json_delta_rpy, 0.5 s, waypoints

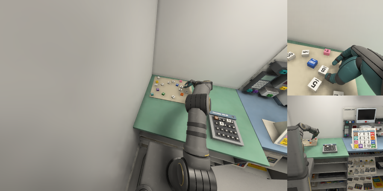R 695 -19 45, 14 56 -82, 97 -24 1, 15, tips 13 20 104, 13 59 105, 5 36 62. Base. Camera 14 179 638, 62 17 -77, 26 -97 0

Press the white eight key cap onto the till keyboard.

{"arm": {"position": {"x": 6.2, "y": 21.6, "z": -13.3}, "grip": 0.18, "thumb": {"thumb_x": 0.3, "thumb_y": -0.3, "thumb_z": -0.1}, "index": {"index_x": 0.3, "index_y": -0.8, "index_z": -0.1}, "middle": {"middle_x": 0.0, "middle_y": 0.0, "middle_z": 0.8}}, "base": {"forward": 0.0, "left": -0.1, "turn_left": 0.0}}
